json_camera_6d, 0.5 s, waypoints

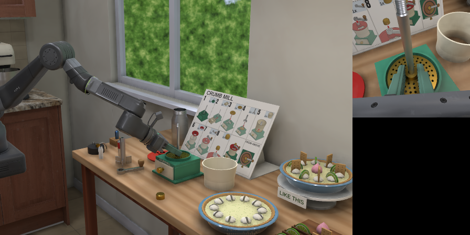R 3 131 1588, 79 47 39, 30 25 -92, 20. Base. Camera 1500, 0 -96 -26
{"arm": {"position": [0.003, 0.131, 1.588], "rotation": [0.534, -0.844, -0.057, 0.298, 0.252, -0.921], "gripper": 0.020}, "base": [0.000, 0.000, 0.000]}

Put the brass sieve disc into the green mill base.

{"arm": {"position": [0.003, 0.134, 1.589], "rotation": [0.538, -0.841, -0.057, 0.299, 0.254, -0.920], "gripper": 0.044}, "base": [0.000, 0.000, 0.000]}
